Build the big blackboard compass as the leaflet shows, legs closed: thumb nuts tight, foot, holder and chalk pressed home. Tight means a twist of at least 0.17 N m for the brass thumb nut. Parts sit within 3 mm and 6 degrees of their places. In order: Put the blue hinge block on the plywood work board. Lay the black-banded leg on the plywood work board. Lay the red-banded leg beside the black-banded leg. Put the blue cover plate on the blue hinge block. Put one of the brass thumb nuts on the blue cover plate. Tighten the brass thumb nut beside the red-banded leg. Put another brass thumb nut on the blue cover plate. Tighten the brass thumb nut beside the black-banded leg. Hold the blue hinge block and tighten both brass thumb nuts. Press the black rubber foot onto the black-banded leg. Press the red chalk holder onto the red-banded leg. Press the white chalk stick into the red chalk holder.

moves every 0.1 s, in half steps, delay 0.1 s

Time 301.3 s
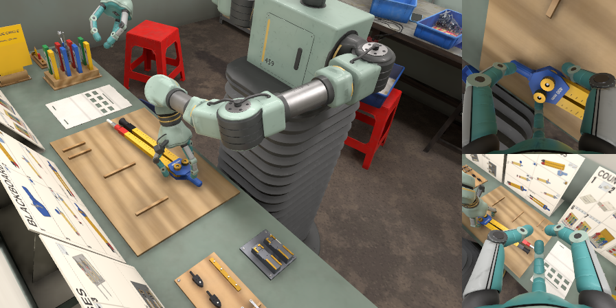C542 R423622498481557420415532543023t500480646i517510646m483510646e470599604 L485687439525594479405519476084t500550646i543475647m456474647e519615404

L512418484502502511500e518456464
Re495504497 L522420465506504520500
L533428445509506531500
L542438427512506541500
L547444418515506547500
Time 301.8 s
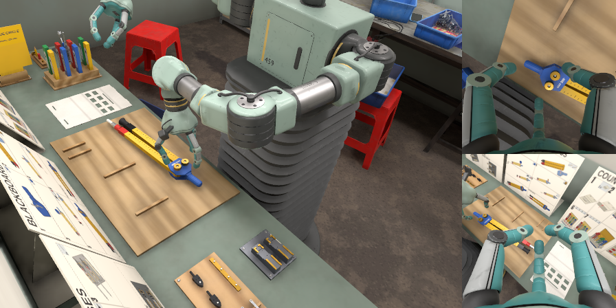C542 R423622498481557420415532543023t500480646i517510646m483510646e470599604 L487672435514597481403510478084t500550646i543475647m456474647e525607394

L548448417514506549500
L546454423513506546500
L537464438510506537500
L525474457507504526500
L514484478
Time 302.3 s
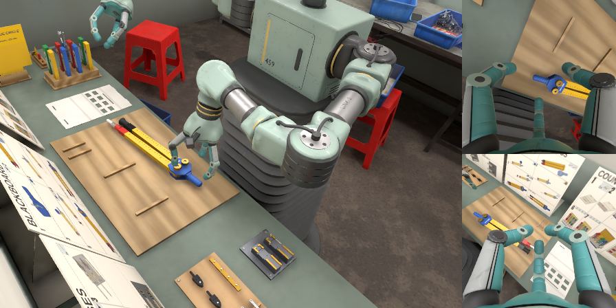C542 R423622498481557420415532543023t500480646i517510646m483510646e470599604 L495661418479597491404478483084t500550646i543475647m456474647e554607369

L506492490
L504496498502500501500
L503498499
hold
hold
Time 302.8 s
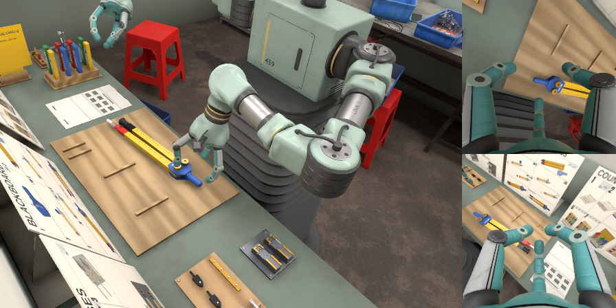C542 R423622498481557420416532543023t500480646i517510646m483510646e470599604 L496660416475597493405474483084t500550646i543475647m456474647e557608368

hold
hold
hold
hold
L503498499
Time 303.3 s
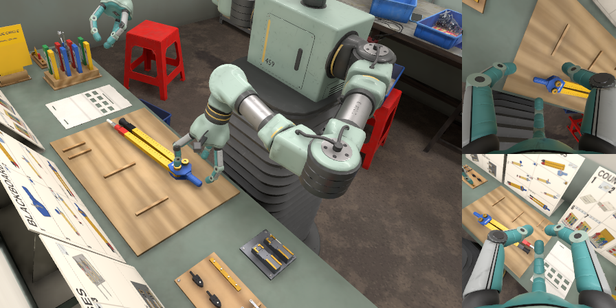C542 R423622498481557420415532543023t500480646i517510646m483510646e470599604 L496660416475597493405474483084t500550646i543475647m456474647e557608368

hold
hold
hold
hold
